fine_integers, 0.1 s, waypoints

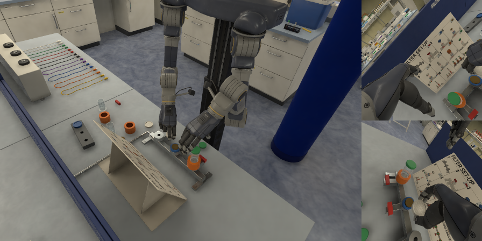R 389 118 159, -1 -1 -100, 68 74 -1, 40, tips 15 19 124, 24 74 126, 6 74 125, -10 42 56, -22 42 51. L 443 300 292, 0 0 -100, -96 28 0, 96, tips 15 12 123, 21 -106 124, 4 -106 125, -13 -107 122, -28 -104 102. Base. Camera 874 628 895, -53 -50 -68, -71 70 4
38853,11771,15850,-11393,-29244,135,4033,1477,1870,12433,2382,7394,12560,612,7413,12472,-988,4222,5575,-2203,4175,5074,44289,29992,29226,18898,-25063,-15,9600,1505,1201,12308,2110,-10567,12423,401,-10621,12530,-1254,-10688,12155,-2815,-10437,10222,0,0,0

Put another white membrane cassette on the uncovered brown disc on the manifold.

39018,14992,15975,-10824,-29484,20,2600,1674,3369,12134,2276,6573,12380,615,6798,12306,-988,4318,5576,-2169,4176,5066,44291,29943,29229,18900,-25066,-22,9600,1505,1201,12308,2110,-10567,12423,401,-10620,12530,-1254,-10688,12155,-2815,-10437,10222,2,2,0
